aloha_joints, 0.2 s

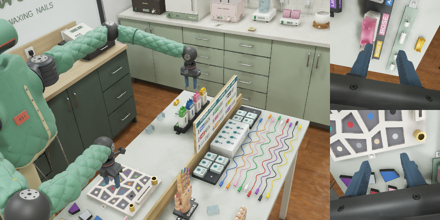R joints 94 31 -115 129 -104 70 23, 514 -22 149, 0 0 -100, 98 -21 0, 50. L joints 87 84 -99 89 90 -77 -98, 658 779 191, 0 0 -100, -98 22 0, 41. Torso joints 827. Base. Camera 1162 -903 1246, -31 76 -57, 94 32 -9
[1.516, 1.472, -1.735, 1.552, 1.569, -1.345, -1.708, 0.37, 1.633, 0.536, -2.015, 2.260, -1.807, 1.222, 0.398, 0.46, 0.827, 0.000, 0.000, 0.000]

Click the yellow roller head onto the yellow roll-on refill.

[1.476, 1.536, -1.739, 1.584, 1.564, -1.302, -1.721, 0.37, 1.633, 0.536, -2.016, 2.259, -1.807, 1.222, 0.397, 0.46, 0.827, 0.000, 0.000, -0.001]
